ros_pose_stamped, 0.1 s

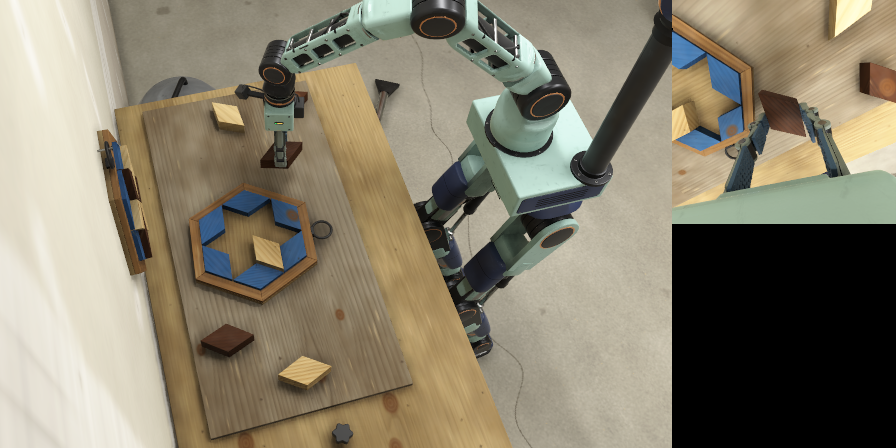R 531 -142 113, 0 -1 -100, -27 -96 1, 54. Base. Camera 753 865 1509, -18 -48 -86, -96 27 5
pose: {position: {x: 0.5311, y: -0.1424, z: 0.1131}, orientation: {x: 0.990, y: -0.138, z: -0.001, w: 0.003}}
gripper: {position: 0.0536}
base: {forward: 0.0000, left: 0.0000, turn_left: 0.000}

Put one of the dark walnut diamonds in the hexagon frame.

pose: {position: {x: 0.5608, y: -0.0952, z: 0.1118}, orientation: {x: 0.998, y: -0.061, z: 0.000, w: 0.002}}
gripper: {position: 0.0440}
base: {forward: -0.0002, left: 0.0003, turn_left: 0.000}
